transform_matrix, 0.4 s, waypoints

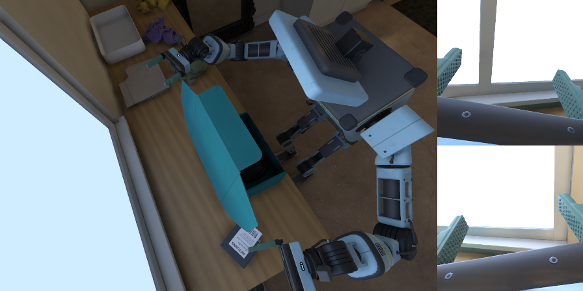R 678 -380 1132, 96 26 7, 26 -96 9, 109. L 679 391 1135, 96 -27 8, -26 -96 -10, 110. Base. Camera 679 298 1755, -11 -40 -91, -89 44 -9
right matrix: -0.090 0.255 0.963 0.678 0.065 -0.963 0.262 -0.380 0.994 0.086 0.070 1.132; gripper: 0.109
left matrix: -0.101 -0.264 0.959 0.679 -0.075 -0.959 -0.272 0.391 0.992 -0.100 0.077 1.135; gripper: 0.110
base: 0.000 0.000 0.000

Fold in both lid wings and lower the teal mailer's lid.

right matrix: -0.081 0.257 0.963 0.669 0.066 -0.963 0.262 -0.365 0.995 0.085 0.061 1.127
left matrix: -0.101 -0.264 0.959 0.679 -0.072 -0.960 -0.272 0.369 0.992 -0.096 0.078 1.130
